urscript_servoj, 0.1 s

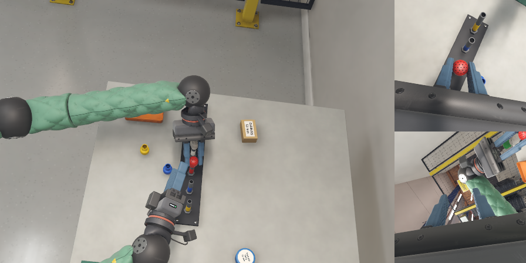R joints 44 -8 -19 77 -103 51 55, 964 216 263, 35 94 7, -26 17 -95, 46. L joints 58 23 -19 53 -115 101 -75, 1024 335 89, 4 -57 -82, -100 -9 1, 26. Torso joints 695. Camera 858 -326 1350, 12 51 -85, 99 -7 10
servoj([0.7700, -0.1381, -0.3317, 1.3465, -1.8053, 0.8854, 0.9516]) # right
rq_move(148) # right
servoj([1.0128, 0.3944, -0.3357, 0.9314, -2.0127, 1.7604, -1.3106]) # left
rq_move(195) # left
set_torso([0.695])

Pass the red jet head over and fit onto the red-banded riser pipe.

servoj([0.7689, -0.1374, -0.3320, 1.3495, -1.8060, 0.8855, 0.9529]) # right
servoj([1.0097, 0.3951, -0.3371, 0.9332, -2.0142, 1.7557, -1.3122]) # left
rq_move(218) # left
